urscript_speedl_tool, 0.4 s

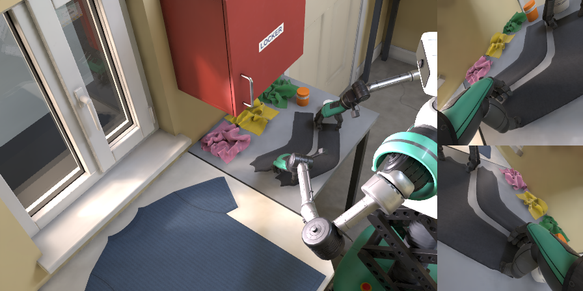R 325 1392 1344, 1 100 1, -98 0 18, 50, tips 15 14 124, 21 79 125, 4 79 125, -12 80 122, -28 82 109. L 136 1391 1108, 0 100 1, 41 0 -91, 50, tips 15 -14 124, 21 -79 125, 4 -79 125, -12 -80 122, -28 -82 109. Base. Camera 2169, -7 73 68, 100 9 0

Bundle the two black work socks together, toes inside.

speedl(in_tool([0.001, 0.000, 0.007, 0.00, 0.00, 0.00]), a=5) # right
rq_move(121) # right
set_thumb([0.000, 0.000, 0.000]) # right
set_index([0.000, 0.000, 0.000]) # right
set_middle([0.000, 0.000, 0.000]) # right
set_ring([0.000, 0.000, 0.000]) # right
set_little([0.000, 0.000, 0.000]) # right
speedl(in_tool([-0.002, 0.002, 0.005, 0.00, 0.00, 0.00]), a=5) # left
rq_move(122) # left
set_thumb([0.000, 0.000, 0.000]) # left
set_index([0.000, 0.000, 0.000]) # left
set_middle([0.000, 0.000, 0.000]) # left
set_ring([0.000, 0.000, 0.000]) # left
set_little([0.000, 0.000, 0.000]) # left
set_base([0.000, 0.000, 0.000])
